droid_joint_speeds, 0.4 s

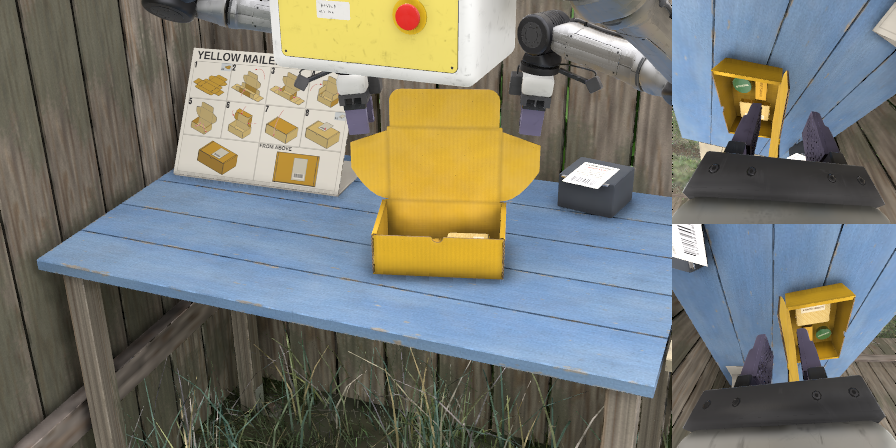R joints 45 28 -69 106 55 -92 -40, 430 -72 243, -3 10 -99, -95 -31 0, 32. L joints 52 59 -89 128 55 -72 1, 334 228 242, 3 -11 -99, 95 31 0, 52. Torso joints 576. Base. Camera -1207 -564 871, 79 44 -44, 47 -88 -5

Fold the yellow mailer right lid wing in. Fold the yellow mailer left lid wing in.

[-0.10, -0.07, -0.07, -0.29, -0.07, 0.16, -0.13, 0.85, -0.16, -0.11, -0.05, -0.29, -0.08, 0.18, -0.09, 0.85, 0.000, 0.000, 0.000, 0.000]
